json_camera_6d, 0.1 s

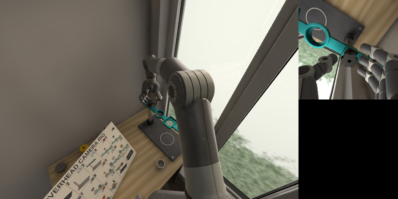R 11 13 857, 0 76 65, -92 -25 29, 49, tips 0 -37 176, 30 35 178, 0 35 178, -30 35 178. Base. Camera 831, 0 -76 -65
{"arm": {"position": [0.011, 0.013, 0.857], "rotation": [-0.382, 0.603, -0.700, -0.924, -0.250, 0.289], "gripper": 0.049, "thumb": [0.000, -0.037, 0.176], "index": [0.030, 0.035, 0.178], "middle": [0.000, 0.035, 0.178], "ring": [-0.030, 0.035, 0.178]}, "base": [0.000, 0.000, 0.000]}

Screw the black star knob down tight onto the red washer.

{"arm": {"position": [0.011, 0.012, 0.859], "rotation": [0.052, 0.652, -0.757, -0.999, 0.032, -0.041], "gripper": 0.049, "thumb": [0.000, -0.037, 0.176], "index": [0.030, 0.034, 0.178], "middle": [0.000, 0.035, 0.178], "ring": [-0.030, 0.035, 0.178]}, "base": [0.000, 0.000, 0.000]}
